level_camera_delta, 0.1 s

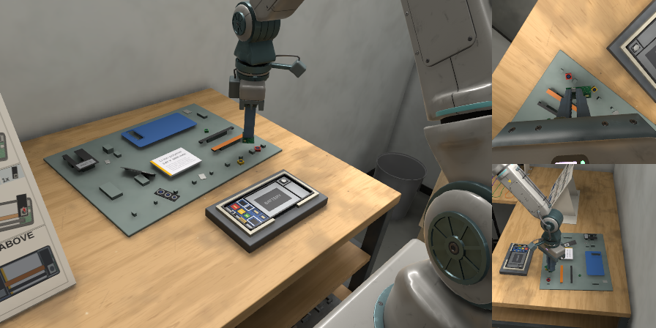R 35 418 743, 1 100 0, 0 0 -100, 8. Camera 479, 4 56 83, 100 -7 0

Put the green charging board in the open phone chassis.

R532501447498466500492
